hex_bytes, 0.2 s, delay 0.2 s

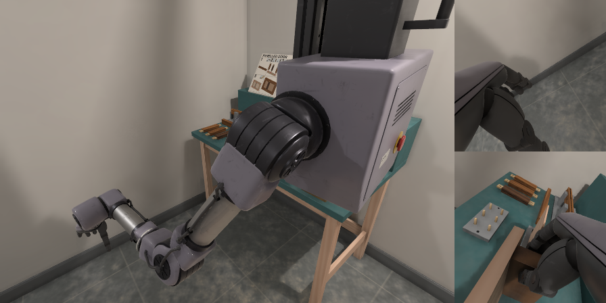R 279 519 1263, -15 98 -10, -57 0 82, 17, tips 15 31 124, 22 63 125, 5 63 126, -12 63 122, -31 61 109. L -475 640 580, 0 100 0, 70 0 -72, 96, tips 15 12 123, 26 -105 124, 5 -106 125, -16 -106 122, -40 -102 103. Base. Camera 669, -2 47 88, 100 4 0

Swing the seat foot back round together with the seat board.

8F17FB81780B64E7FBF9C800800800800800800800800800800800800801816809800800800800800800000800800800800800800800800800800800800800800800800800800
